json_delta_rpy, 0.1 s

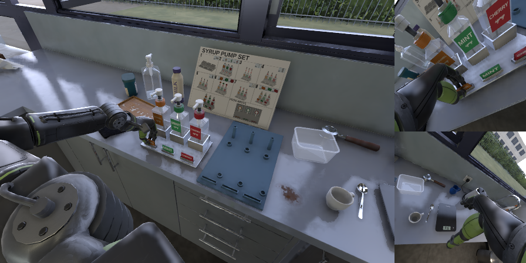R 585 -108 371, 0 0 -100, 100 0 0, 96, tips 15 -12 123, 21 106 124, 4 106 125, -13 107 122, -28 104 102. L 312 610 40, 4 2 -100, -93 -36 -4, 5, tips 15 -36 124, 25 -55 125, 5 -56 125, -10 -43 56, -22 -42 51. Base. Head 48 41. Camera 78 65 575, 50 56 -66, 74 -67 0

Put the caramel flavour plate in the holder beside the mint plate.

{"left": {"grip": 0.08, "index": {"index_x": -0.5, "index_y": -1.0, "index_z": -0.1}, "middle": {"middle_x": 0.1, "middle_y": -1.1, "middle_z": 0.0}, "ring": {"ring_x": 0.0, "ring_y": 0.1, "ring_z": 1.6}}}
